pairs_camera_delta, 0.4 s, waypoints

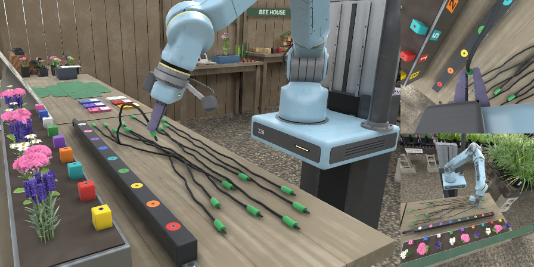R -92 -18 692, -38 90 22, 15 -18 97, 10. Base. Camera 352, 0 -95 -30

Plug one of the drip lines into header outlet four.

position x=-31 y=-9 z=+34 rotation rx=+4.9 ry=-21.0 rz=+11.5 grip=-10 | base forward=+0 left=+0 turn_left=+0.0
